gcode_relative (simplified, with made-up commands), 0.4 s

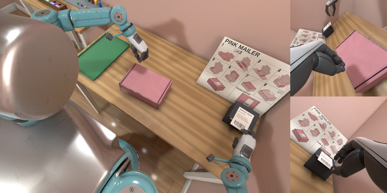R 457 -495 927, 62 -6 -78, 78 -7 63, 19, tips 15 30 124, 21 63 125, 4 63 125. L 527 75 966, 1 0 -100, -8 100 0, 0, tips 15 -42 124, 21 -52 126, 4 -50 125. Base. Camera 112 -226 1553, 39 24 -89, 56 -83 2

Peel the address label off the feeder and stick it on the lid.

T1 G91 G1 X11.1 Y-0.5 Z-31.6 A-1.4 B-15.6 C0.3 S18.9
